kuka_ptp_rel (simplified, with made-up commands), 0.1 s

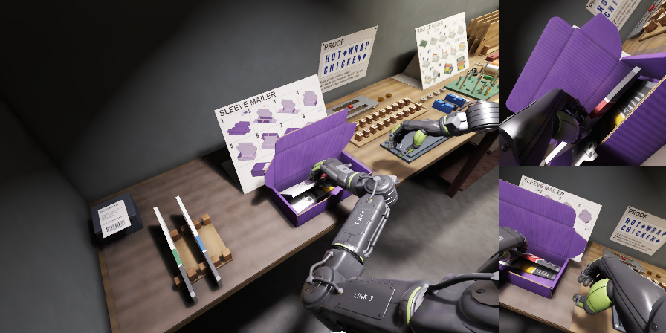R joints 27 78 -49 129 32 -41 76, 430 -250 942, 16 34 -93, 99 -5 16, 22, tips 15 28 124, 21 65 125, 4 65 126, -13 66 121, -27 68 109. L joints 32 7 -68 94 -33 -78 58, 513 -22 872, 51 21 -83, -86 18 -48, 10, tips 15 -33 125, 21 -59 126, 4 -58 125, -12 -56 121, -28 -55 109. Torso joints 468. Base. Camera 116 441 1495, 64 -34 -69, -52 -85 -7

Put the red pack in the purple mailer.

R: PTP_REL {A1 -0.01, A2 0.08, A3 0.01, A4 0.01, A5 0.03, A6 0.08, A7 0.02}
R: GRIP(22.2)
L: PTP_REL {A1 0.33, A2 -0.18, A3 1.02, A4 -0.38, A5 3.47, A6 -0.21, A7 -0.89}
L: GRIP(29.0)
L: SET_thumb({thumb_x 0.1, thumb_y 5.2, thumb_z 0.0})
L: SET_index({index_x 0.0, index_y -5.6, index_z -0.2})
L: SET_middle({middle_x 0.0, middle_y -3.9, middle_z 0.0})
L: SET_ring({ring_x 0.0, ring_y -4.1, ring_z 0.0})
L: SET_little({little_x 0.0, little_y -5.2, little_z 0.0})
